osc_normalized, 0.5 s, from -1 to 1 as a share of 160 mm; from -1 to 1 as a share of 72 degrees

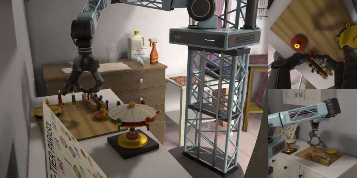R 686 -113 920, 0 0 -100, 55 -84 0, 10, tips 0 -19 157, 30 105 171, 0 15 160, -30 106 171. Base. Camera 1205 898 1283, -58 -76 -30, -79 61 -2

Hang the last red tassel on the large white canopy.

[0.174, 0.587, 0.154, -0.006, -0.001, 0.512, 1.00, 0.000, 0.000, 0.000, 0.000, 0.000, 0.000, 0.000, 0.000, 0.000, 0.000, 0.000, 0.000, 0.000, 0.000, 0.000]
